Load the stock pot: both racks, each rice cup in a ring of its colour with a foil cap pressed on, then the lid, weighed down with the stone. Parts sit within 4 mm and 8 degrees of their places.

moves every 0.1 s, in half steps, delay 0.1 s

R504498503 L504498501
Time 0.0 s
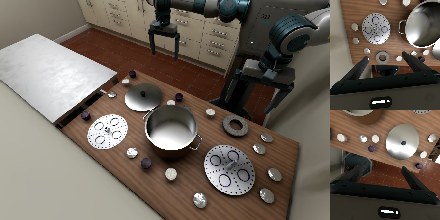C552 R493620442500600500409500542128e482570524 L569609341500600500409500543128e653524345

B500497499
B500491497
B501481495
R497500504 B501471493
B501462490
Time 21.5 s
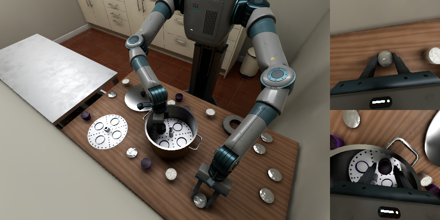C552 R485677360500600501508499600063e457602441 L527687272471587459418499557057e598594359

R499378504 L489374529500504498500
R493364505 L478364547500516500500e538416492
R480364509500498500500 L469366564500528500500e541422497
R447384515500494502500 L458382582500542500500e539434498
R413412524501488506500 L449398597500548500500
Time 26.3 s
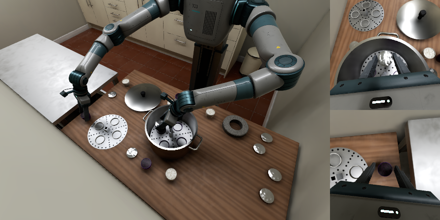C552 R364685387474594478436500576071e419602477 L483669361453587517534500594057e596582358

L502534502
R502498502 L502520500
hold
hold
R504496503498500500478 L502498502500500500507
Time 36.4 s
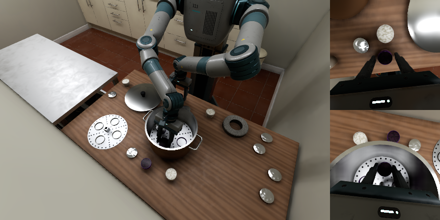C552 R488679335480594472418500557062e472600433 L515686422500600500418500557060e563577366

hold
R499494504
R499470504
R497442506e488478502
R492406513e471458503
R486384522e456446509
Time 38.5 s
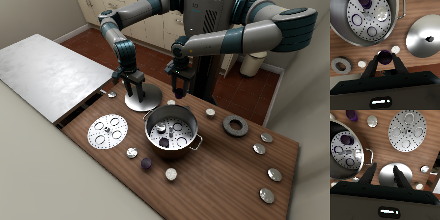C552 R452643387498600497418500557063e422582468 L511645392500600501418500557052e586549363

L491482371e517516493
L493500395e507524493
L496512424e501524494
L499514457
L499510482
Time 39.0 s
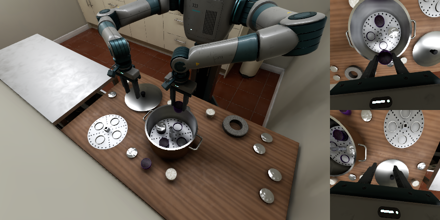C552 R449643392500600500418500557063e419582472 L509642367500600501418500557052e591552361

hold
hold
hold
hold
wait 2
L502496502
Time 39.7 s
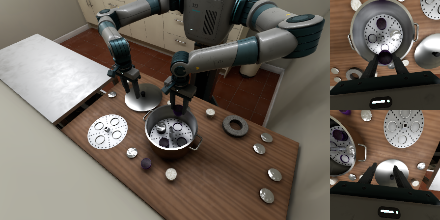C552 R449643392500600500418500557063e419582472 L508644364500600500418500557052e590553361

hold
R502498500
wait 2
R502498502
hold
L502510502
L502534502
L501562504
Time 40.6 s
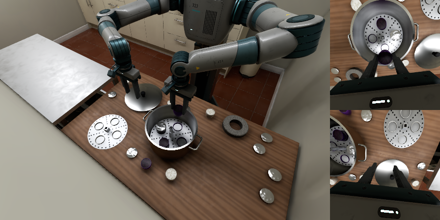C552 R449643392500600500418500557063e419582472 L508644364500600500418500557052e591553361

L501588504e481554493
L501600504e477558494
L502602502e481558495
L502594502
L502584502
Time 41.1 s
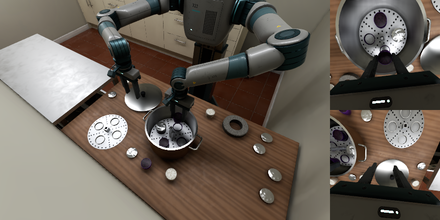C552 R449644392500600500418500557063e419582472 L508661364500600500418500557052e588562360

L502572502
L502560502
L502546502
L502534502
L502524502500500500511
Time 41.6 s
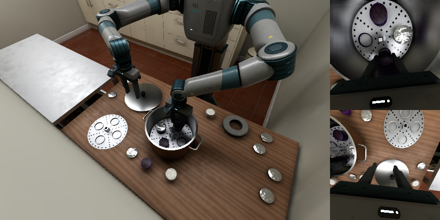C552 R449643392500600500418500557063e419582472 L508676365500600500418500557052e585572359

hold
hold
hold
L502484502
L502460502e504474501
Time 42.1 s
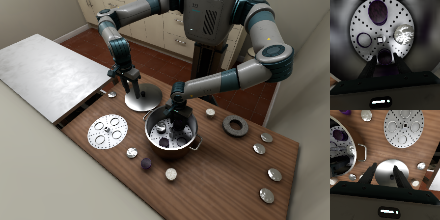C552 R449643392500600500418500557063e419582472 L509679365500600500418500557063e585574359

L502426502e508454501
L501396504e514438502
L500376510e515430505
R502498502 L503366521e517426507
L504368535e512426510
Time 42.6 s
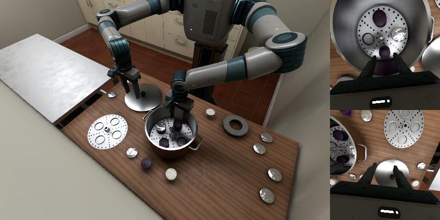C552 R449643392500600500418500557063e419582472 L509662365500600500418500557063e587564359

L507374554e512426512
L510386573e506430515
L511402593
L514422610
L514442622
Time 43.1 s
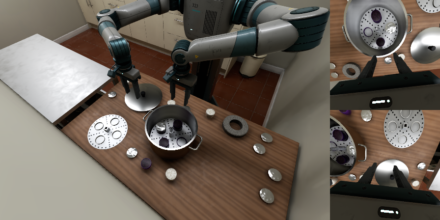C552 R449644392500600500418500557063e419582472 L510639378500600500418500557063e591549362

L517460631e475458518
L518476635e464464518
L516488634e456470519
L515494626e452478518
L514498610e452482518
